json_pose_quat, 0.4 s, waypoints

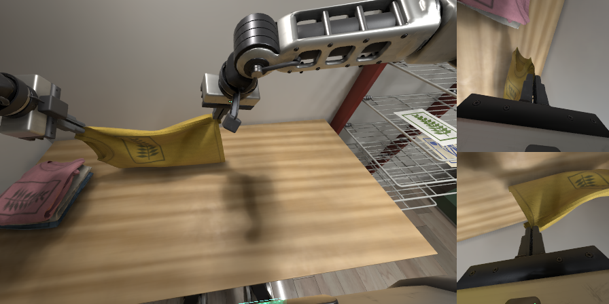R 471 -16 1038, 46 27 -84, -15 96 23, 2. L 464 330 1031, 49 1 -87, 87 2 49, 4. Base. Head -6 49. Camera 118 -8 1291, 66 -7 -75, -10 -99 0
{"right": {"position": [0.471, -0.016, 1.038], "rotation": [0.248, -0.044, 0.959, 0.129], "gripper": 0.002}, "left": {"position": [0.464, 0.330, 1.031], "rotation": [0.176, 0.676, 0.692, 0.179], "gripper": 0.004}, "base": [0.000, 0.000, 0.000], "head": [-0.101, 0.849]}

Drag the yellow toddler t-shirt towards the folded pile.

{"right": {"position": [0.448, -0.017, 1.017], "rotation": [0.238, -0.042, 0.961, 0.130], "gripper": 0.003}, "left": {"position": [0.441, 0.329, 1.008], "rotation": [0.170, 0.678, 0.694, 0.172]}, "head": [-0.098, 0.849]}
